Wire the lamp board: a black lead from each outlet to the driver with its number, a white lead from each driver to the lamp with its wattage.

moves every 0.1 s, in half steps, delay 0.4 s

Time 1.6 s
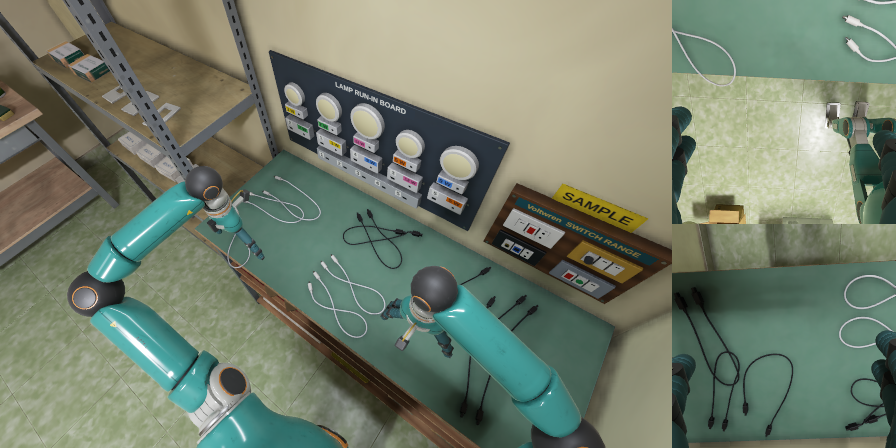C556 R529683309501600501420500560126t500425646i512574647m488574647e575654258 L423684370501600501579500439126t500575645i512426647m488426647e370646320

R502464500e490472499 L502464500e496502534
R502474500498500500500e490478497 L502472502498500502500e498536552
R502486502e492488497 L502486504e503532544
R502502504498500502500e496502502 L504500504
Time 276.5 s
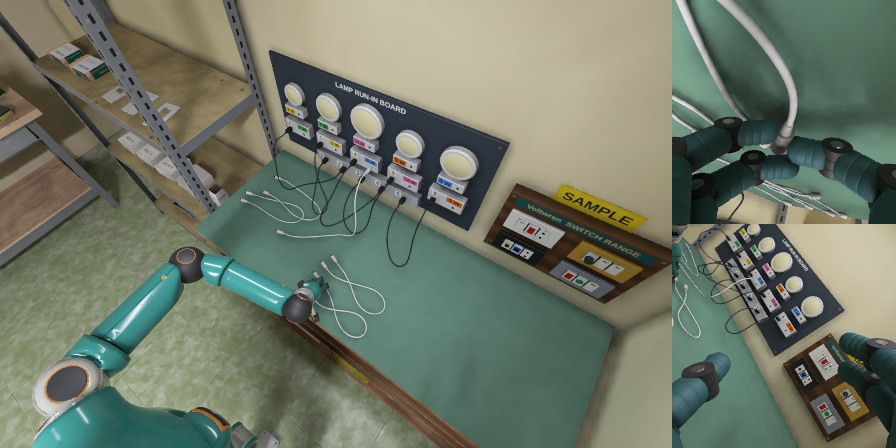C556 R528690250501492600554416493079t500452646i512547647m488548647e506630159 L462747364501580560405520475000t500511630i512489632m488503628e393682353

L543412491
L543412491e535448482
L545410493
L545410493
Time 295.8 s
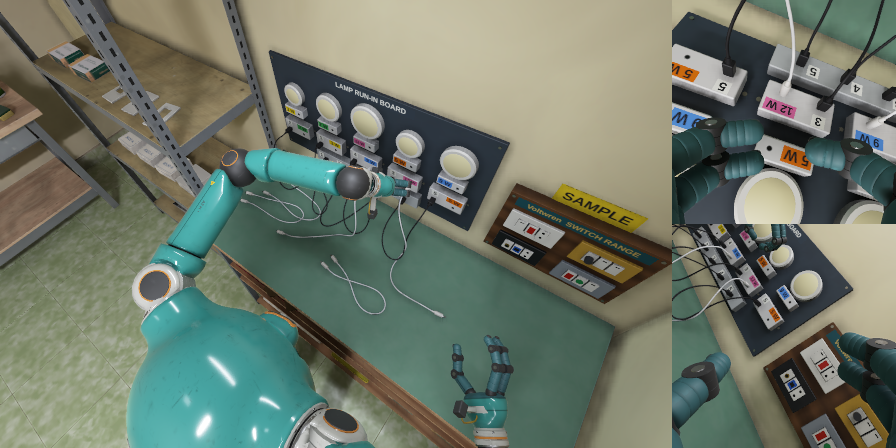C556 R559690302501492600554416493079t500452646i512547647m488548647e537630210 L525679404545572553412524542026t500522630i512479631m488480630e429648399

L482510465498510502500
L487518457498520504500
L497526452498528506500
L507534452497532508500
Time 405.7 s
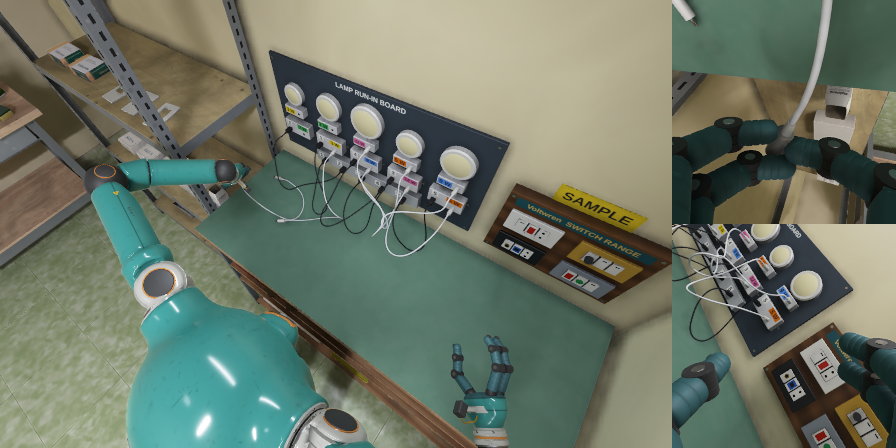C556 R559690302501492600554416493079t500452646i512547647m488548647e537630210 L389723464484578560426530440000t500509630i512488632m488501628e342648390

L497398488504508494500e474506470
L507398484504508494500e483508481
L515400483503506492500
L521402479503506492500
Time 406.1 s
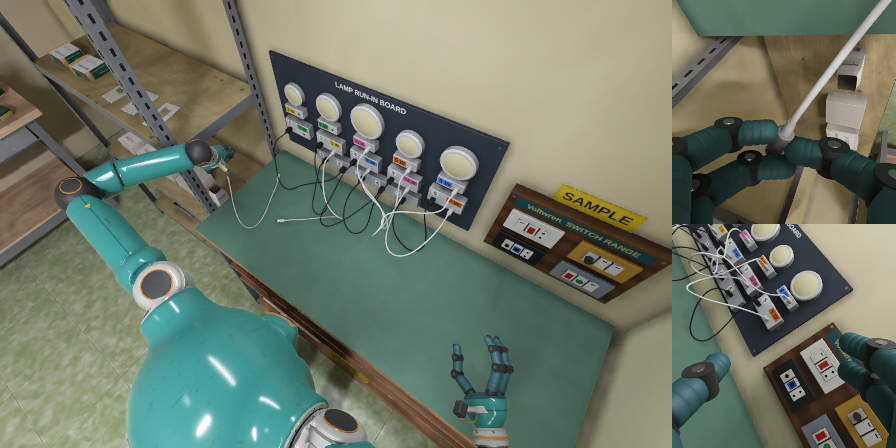C556 R559690302501492600554416493079t500452646i512547647m488548647e537630210 L385700463491577563425536445000t500509630i512488632m488501628e332647379

L532406474502506494500
L538408473502506494500
L544410471502508494500
L548416467502508494500
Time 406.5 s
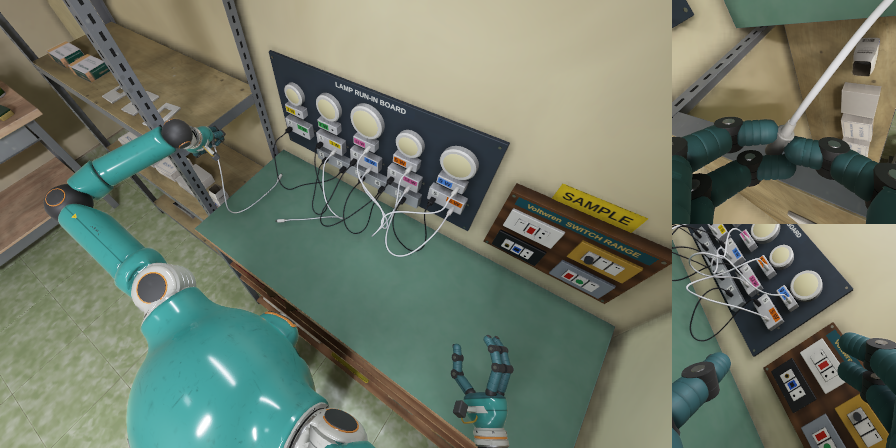C556 R559690302501492600554416493079t500452646i512547647m488548647e537630210 L388678459499575566424542451000t500509630i512488632m488501628e330647376

L555420464502506494500
L559422464502506494500
L563426462500508496500
L565432460500508496500e544464525
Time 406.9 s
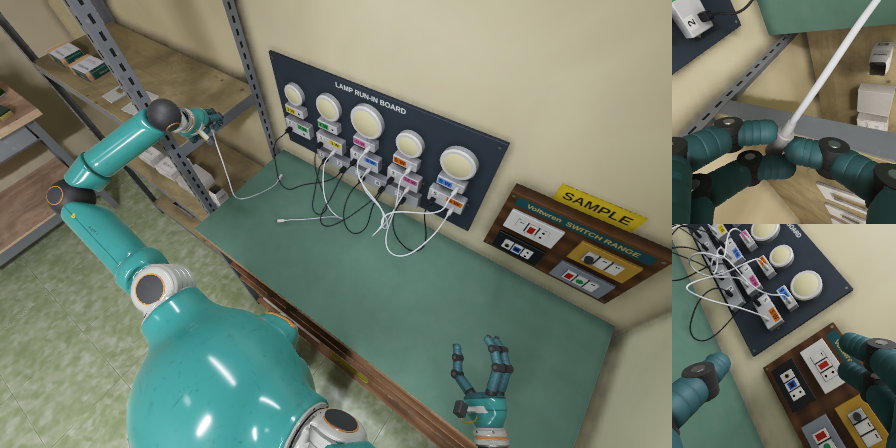C556 R559690302501492600554416493079t500452646i512547647m488548647e537630210 L397658453506574567423546456000t500509630i512488632m488501628e333644380

L569434459500508496500e549458521
L573436457500508496500
L575444457500508496500
L577446457500508496500
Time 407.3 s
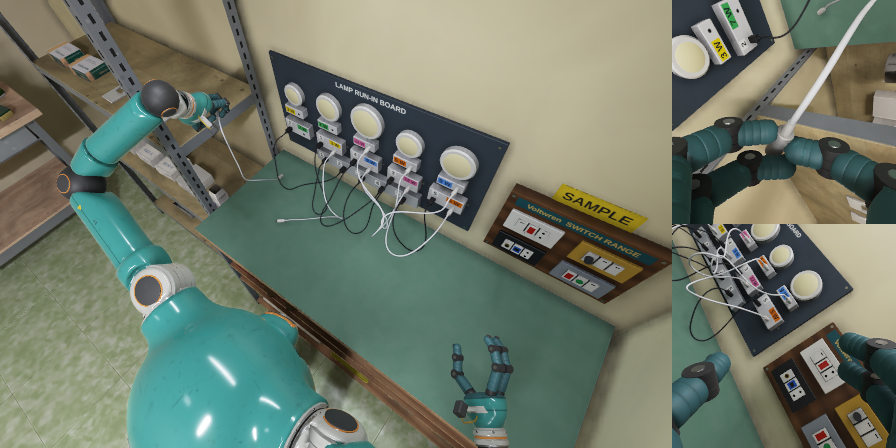C556 R559689302501492600554416493079t500452646i512547647m488548647e537630210 L411641444512573567422549461000t500509630i512488632m488501628e342638386

L581450457500508496500
L583454456498510498500
L585460456498510498500
L587466456500510498500e568458499
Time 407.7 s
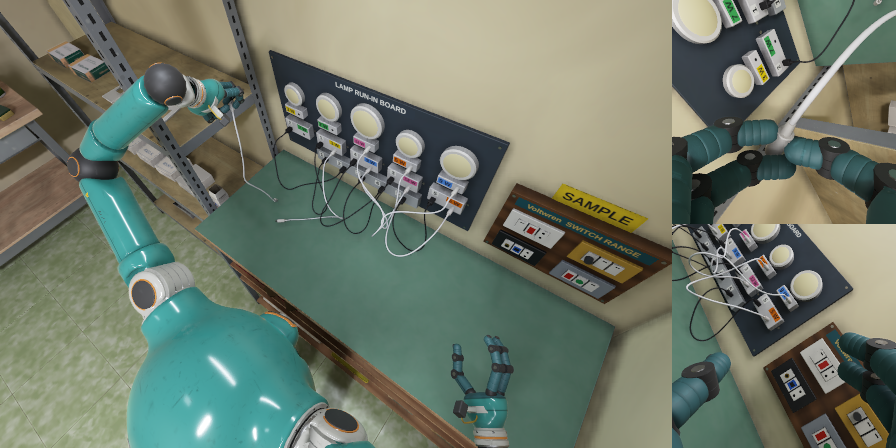C556 R559690302501492600554416493079t500452646i512547647m488548647e537630210 L428628434518573566422552465000t500509630i512488632m488501628e355628390

L589472456500510498500e569458495
L591474456498510500500e573464493
L593484458498512500500e577470491
L595494460498514502500e577478491
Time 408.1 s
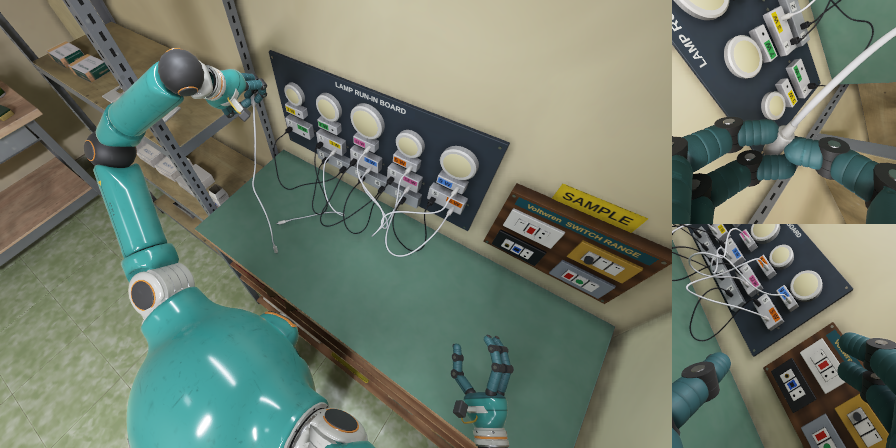C556 R559690302501492600554416493079t500452646i512547647m488548647e537630210 L447619424524573564420552471000t500509630i512489632m488501628e371619391

L595502462498516502500e575482491
L590512468498516502500e569488493
L555512482498510502500
L516504495
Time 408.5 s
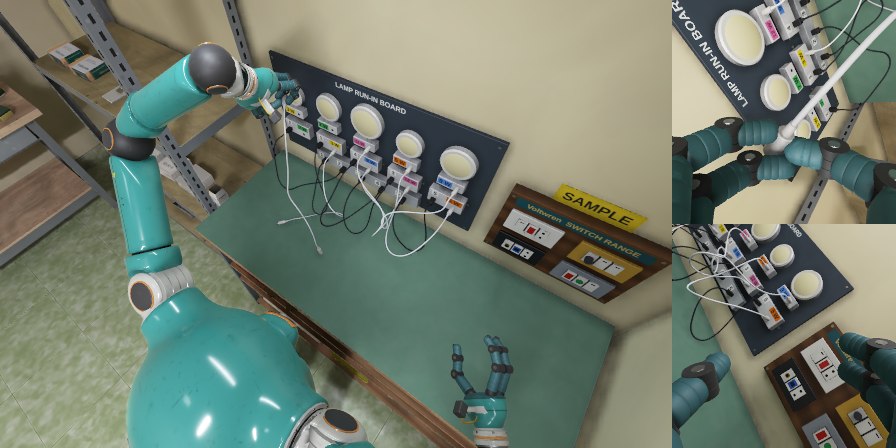C556 R559690302501492600554416493079t500452646i512547647m488548647e537630210 L467616414529574560417551477000t500509630i512489632m488501628e387612389

hold
hold
hold
hold
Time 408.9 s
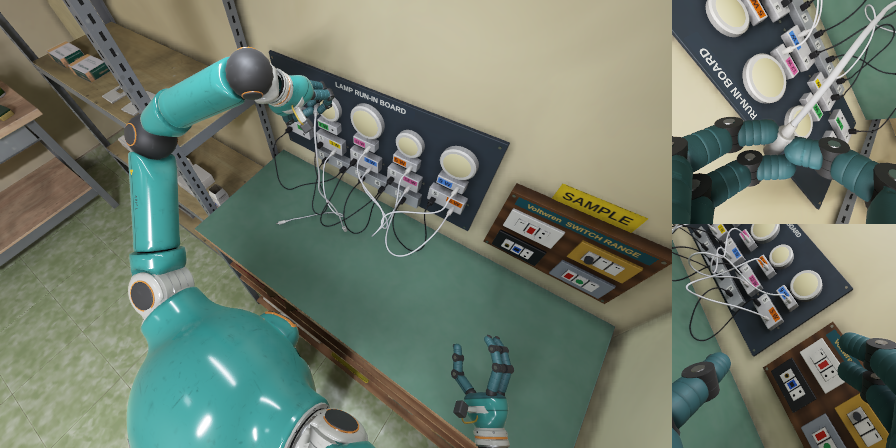C556 R559690302501492600554416493079t500452646i512547647m488548647e537630210 L480617410532576557415550482000t500509630i512489632m488501628e397611388

hold
hold
hold
hold
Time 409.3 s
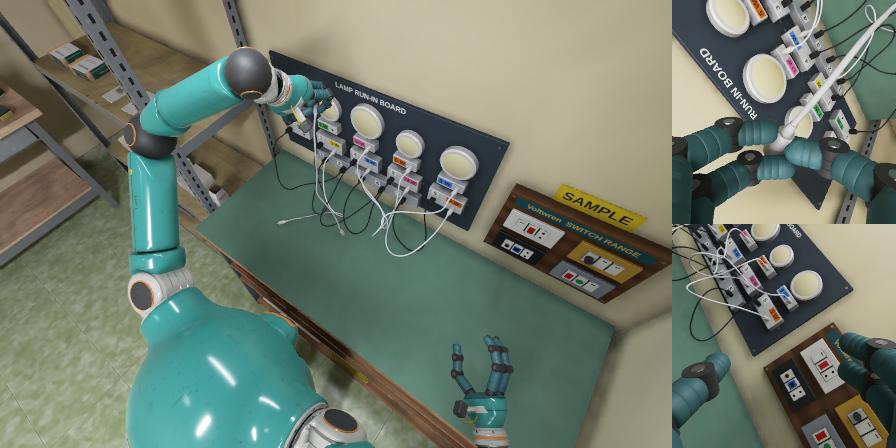C556 R559690302501492600554416493079t500452646i512547647m488548647e537630210 L480617410533575557415550482000t500509630i512489632m488501628e397611388

hold
hold
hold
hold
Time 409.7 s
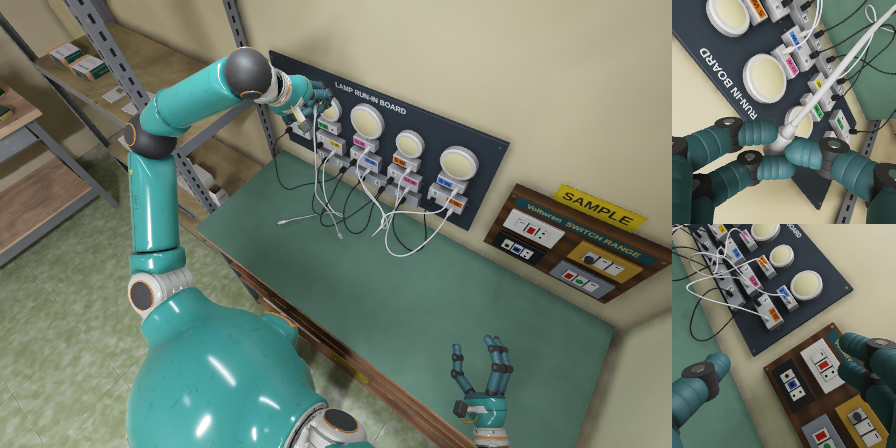C556 R559690302501492600554416493079t500452646i512547647m488548647e537630210 L480617410533575557415550482000t500509630i512489632m488501628e397611388

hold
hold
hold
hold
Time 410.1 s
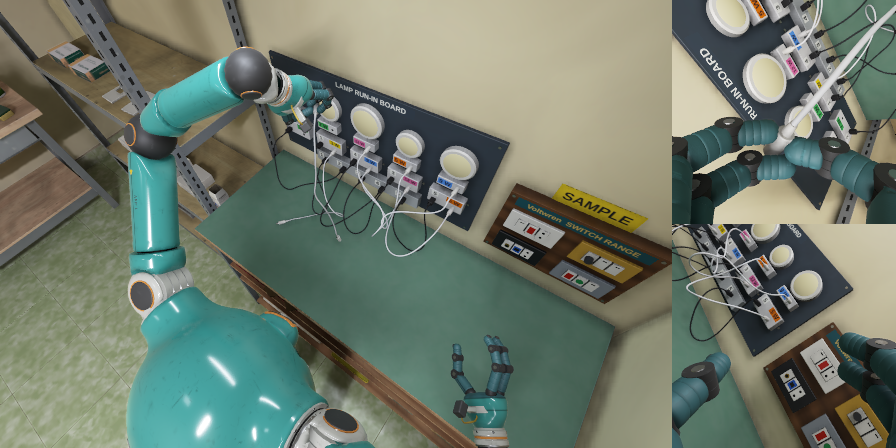C556 R559690302501492600554416493079t500452646i512547647m488548647e537630210 L480617410533575557415550482000t500509630i512489632m488501628e397611388

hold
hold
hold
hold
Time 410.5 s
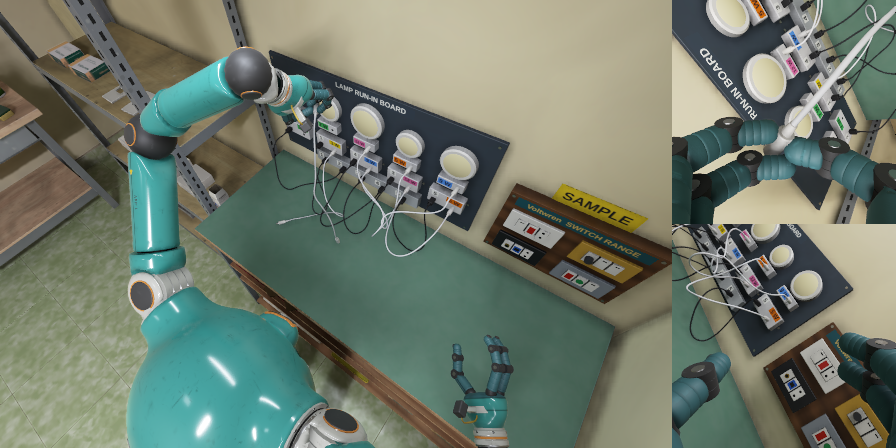C556 R559690302501492600554416493079t500452646i512547647m488548647e537630210 L480617410533575557415550482000t500509630i512489632m488501628e397611388

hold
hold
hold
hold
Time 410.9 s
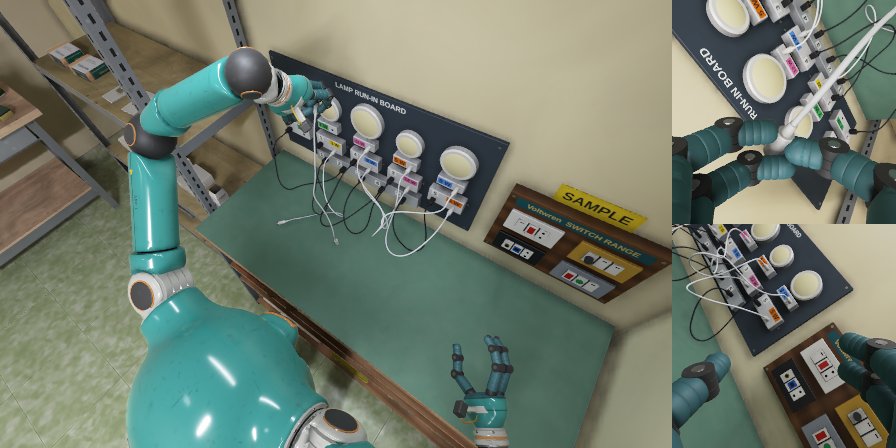C556 R559690302501492600554416493079t500452646i512547647m488548647e537630210 L480617410533575557415550482000t500509630i512489632m488501628e397611388

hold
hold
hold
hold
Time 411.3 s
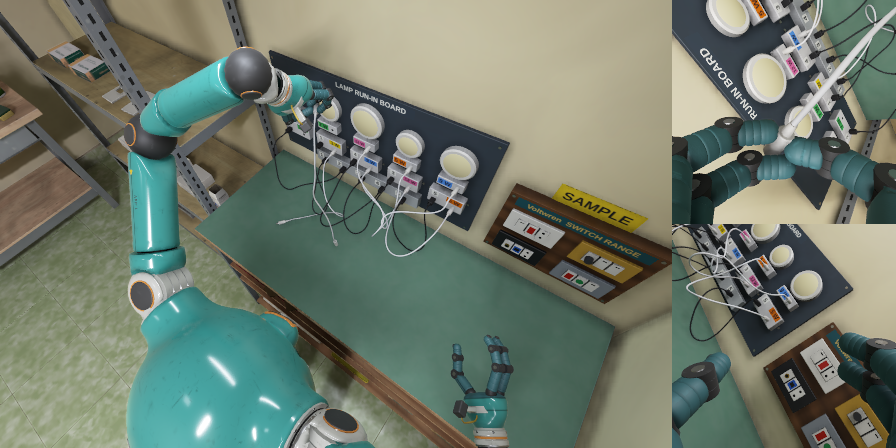C556 R559690302501492600554416493079t500452646i512547647m488548647e537630210 L480617410533575557415550482000t500509630i512489632m488501628e397611388

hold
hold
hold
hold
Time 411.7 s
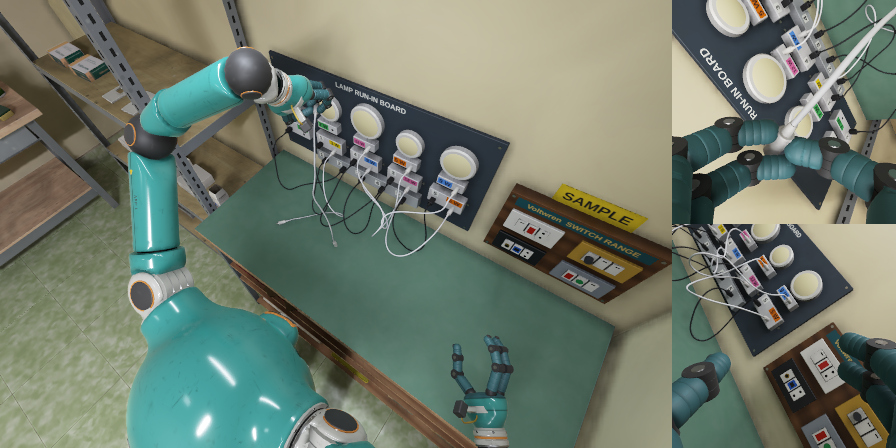C556 R559690302501492600554416493079t500452646i512547647m488548647e537630210 L480617410533575557415550482000t500509630i512489632m488501628e397611388

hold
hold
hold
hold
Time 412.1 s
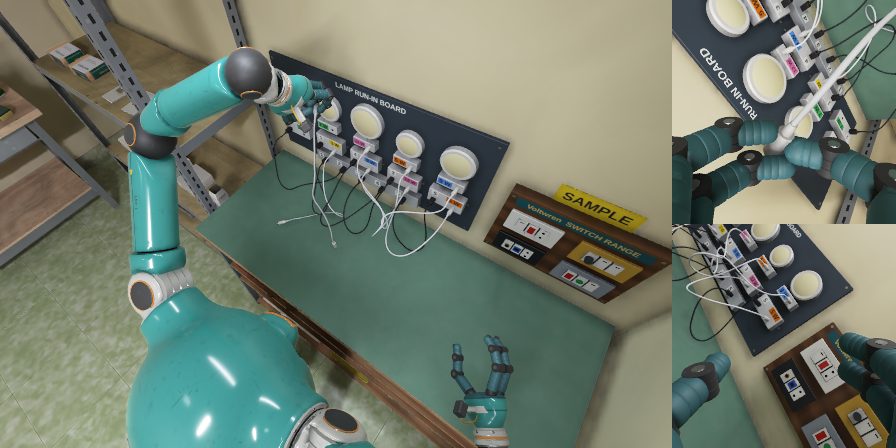C556 R559690302501492600554416493079t500452646i512547647m488548647e537630210 L480617410533575557415550482000t500509630i512489632m488501628e397611388

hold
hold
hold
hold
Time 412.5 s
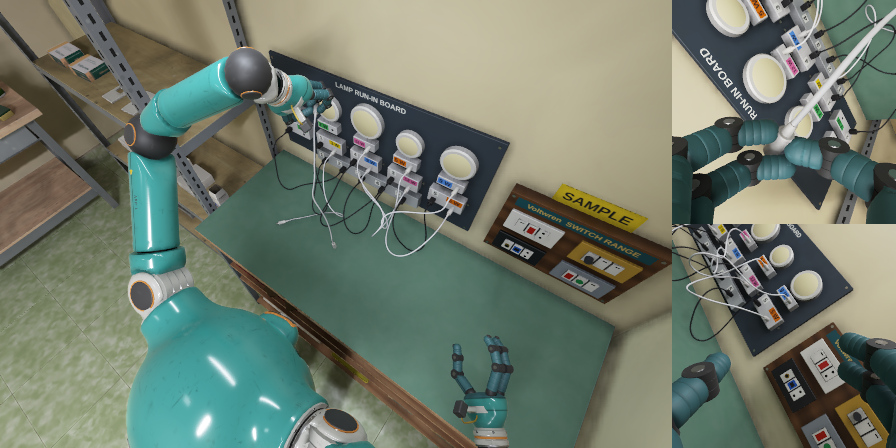C556 R559690302501492600554416493079t500452646i512547647m488548647e537630210 L480617410533575557415550482000t500509630i512489632m488501628e397611388

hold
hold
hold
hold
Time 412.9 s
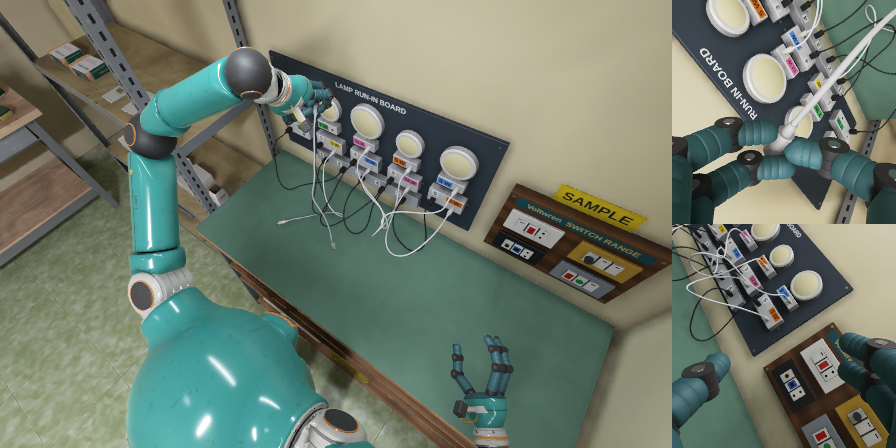C556 R559690302501492600554416493079t500452646i512547647m488548647e537630210 L480617410533575557415550482000t500509630i512489632m488501628e397611388

L495496492500498500500
L489492481
L484484469500496498500
L475484462500494498500
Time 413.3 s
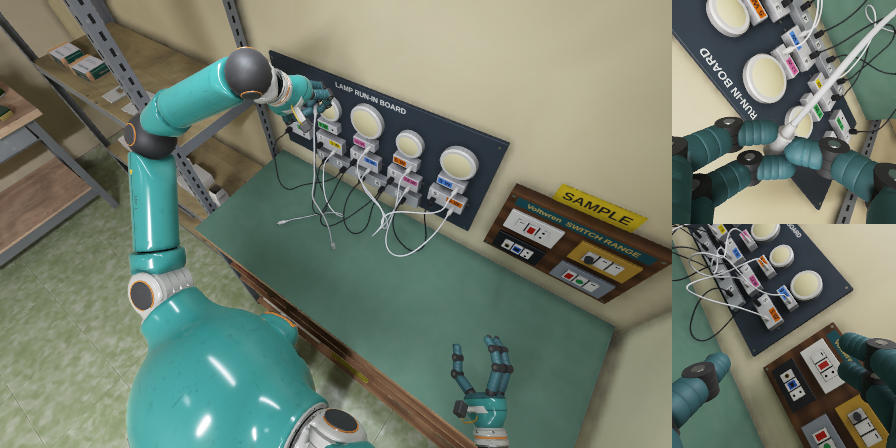C556 R559690302501492600554416493079t500452646i512547647m488548647e537630210 L480617410533575557415550482000t500509630i512489632m488501628e397611388

L454506465500492498500
L437534478500490496500
L436560502500494498500i500513493m500503498
L442578524500500502500t500490493m500504498e428540523
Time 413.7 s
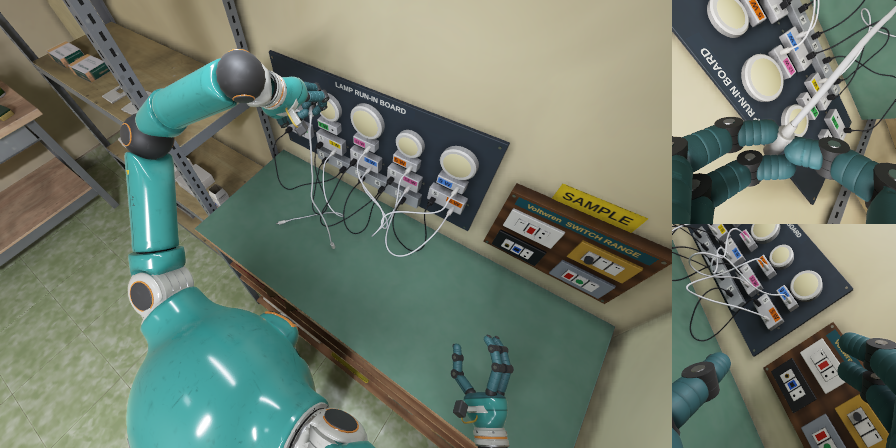C556 R559690302501492600554416493079t500452646i512547647m488548647e537630210 L476615404532575558416551480000t500509630i512489632m488501628e395609387

L449586539498502504500t500488492i500515492m500505497e428544521
L455588543498504506500t500488491i500515491e433548519
L461586545498508506500t500487491i500516491m500506496
L464588552497510508500t500490494i500513493m500503498
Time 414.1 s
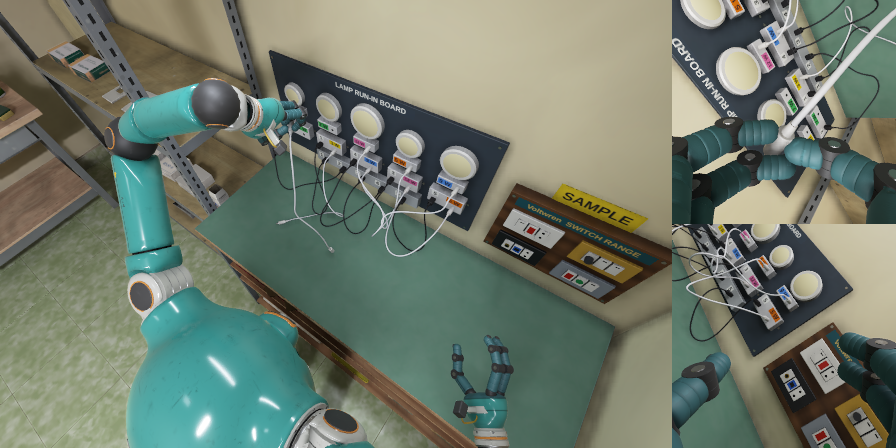C556 R559690302501492600554416493079t500452646i512547647m488548647e537630210 L463627404530574560418552477000t500509630i512489632m488501628e381615391

L466586556499510508500t500491494
L468586556499510508500
L472584556497512508500
L474582560497512508500
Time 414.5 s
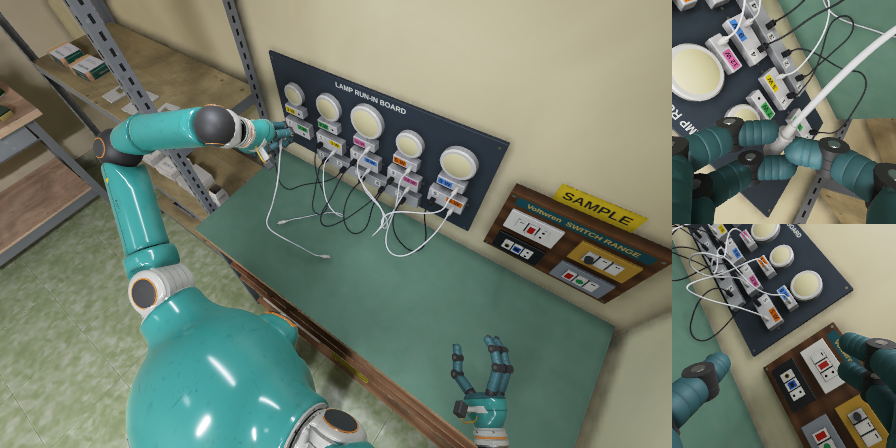C556 R559690302501492600554416493079t500452646i512547647m488548647e537630210 L453646414530576558414548481000t500509630i512489632m488501628e366626395

L476582562497514510500
L478584565497516510500
L479580567497516510500
L481578569499516512500t500490494
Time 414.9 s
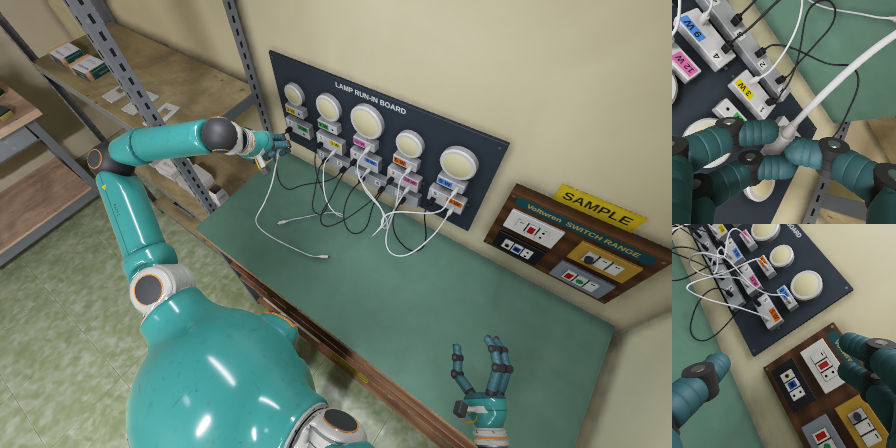C556 R559690302501492600554416493079t500452646i512547647m488548647e537630210 L447665427530578554410543488000t500509630i512489632m488501628e356636395

L485578571499518512500t500491494e504512506
L489578573497518512500t500490494
L493572576497520512500t500489493i500514492m500504497
L495572578497520514500t500488491i500515491m500505496
